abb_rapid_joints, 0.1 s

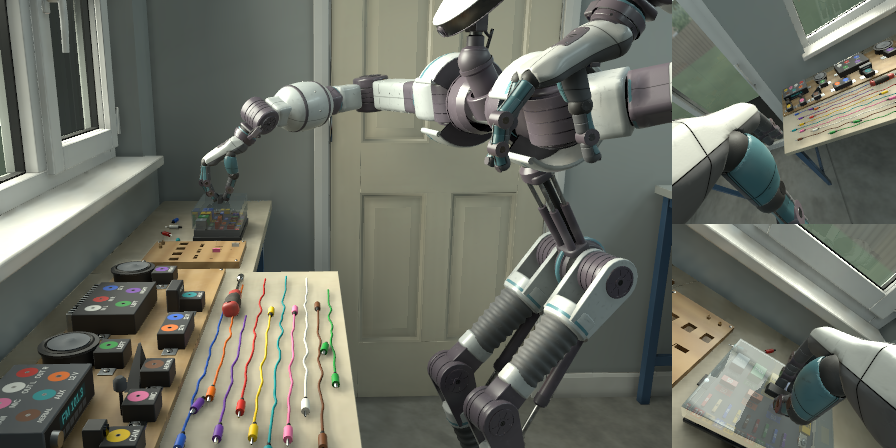R joints 111 88 -87 117 57 -59 54, 655 -514 111, 1 1 -100, 97 -26 0, 9, tips 21 42 153, 29 71 155, 6 72 154. L joints 102 131 -53 128 112 -63 3, 362 582 369, 0 0 -100, -100 0 0, 119, tips 22 14 152, 30 -130 154, 6 -130 154. Torso joints 386. Base. Camera 872 1303 487, -29 -93 -25, -96 30 0
T_ROB_R: MoveAbsJ [111.3,87.8,-87.3,116.8,57.4,-58.7,54.2], vmax, fine, tool0;
T_ROB_R: g_MoveTo 9.4;
T_ROB_R: Set_thumb [21.3,41.9,153.1];
T_ROB_R: Set_index [29.4,71.2,154.7];
T_ROB_R: Set_middle [6.3,72.2,154.3];
T_ROB_L: MoveAbsJ [102.2,130.8,-52.9,127.5,112.2,-63.0,2.9], vmax, fine, tool0;
T_ROB_L: g_MoveTo 119.0;
T_ROB_L: Set_thumb [21.5,13.6,151.9];
T_ROB_L: Set_index [29.9,-129.7,153.6];
T_ROB_L: Set_middle [5.8,-130.2,154.5];
Set_torso [386.1];
Set_base [0.0,0.0,0.0];

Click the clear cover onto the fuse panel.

T_ROB_R: MoveAbsJ [110.7,87.8,-87.4,116.7,56.8,-58.2,54.6], vmax, fine, tool0;
T_ROB_R: g_MoveTo 0.0;
T_ROB_R: Set_thumb [22.4,53.2,149.9];
T_ROB_R: Set_index [29.2,63.3,151.8];
T_ROB_R: Set_middle [6.4,68.1,152.4];
